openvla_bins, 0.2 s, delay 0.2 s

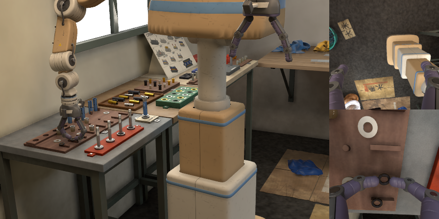R -349 117 1763, 3 95 30, 89 11 -44, 16, tips 0 -16 130, 0 16 131. L 239 -139 1160, 3 95 30, -84 -14 53, 126, tips 0 75 146, 0 -74 147. Base. Camera 641, -3 -95 -30

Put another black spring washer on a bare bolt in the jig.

127 124 127 128 128 128 0 128 130 128 128 127 128 128 128 128 128 128 128 255 128 128 128 128 128 128 128 128 128
